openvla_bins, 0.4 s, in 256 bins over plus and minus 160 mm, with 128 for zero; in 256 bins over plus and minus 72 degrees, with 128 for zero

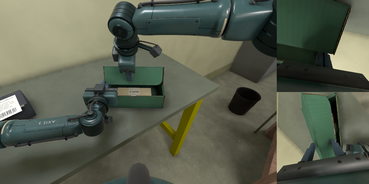R -31 -78 495, 1 40 92, -2 92 -40, 53. L -129 -43 545, 1 -63 78, -100 0 1, 3. Base. Head 0 42. Camera 436, 0 -74 -67

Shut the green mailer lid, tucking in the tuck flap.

128 123 105 128 128 128 122 126 128 128 128 128 128 36 128 128 128 128 128
